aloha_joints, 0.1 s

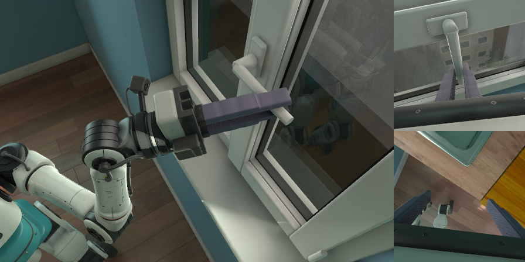R joints 128 34 -114 74 -60 98 -144, 515 -241 230, 0 0 -100, 0 -100 0, 128. L joints 91 5 11 84 141 70 80, 578 509 639, 71 69 16, -7 -16 98, 16. Torso joints 365. Camera 626 236 973, -30 43 -85, 83 56 -1
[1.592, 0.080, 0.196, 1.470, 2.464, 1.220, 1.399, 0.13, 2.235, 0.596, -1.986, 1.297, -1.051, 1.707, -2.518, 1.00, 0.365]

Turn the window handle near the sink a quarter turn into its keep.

[1.590, 0.087, 0.207, 1.459, 2.484, 1.205, 1.394, 0.00, 2.232, 0.593, -1.986, 1.292, -1.052, 1.707, -2.520, 1.00, 0.365]
